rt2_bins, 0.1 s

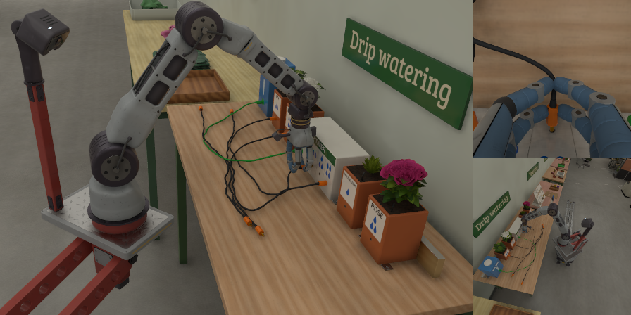R 746 -367 47, 5 -4 -100, 65 76 0, 0, tips 19 -5 148, 18 9 148, -18 13 146, -18 -12 145. Base. Camera -491 -859 777, 76 45 -47, 52 -85 4

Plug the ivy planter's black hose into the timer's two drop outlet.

0 129 127 129 128 128 128 255 128 128 128 128 128 128 128 128 128 128 128 128 128 128 128
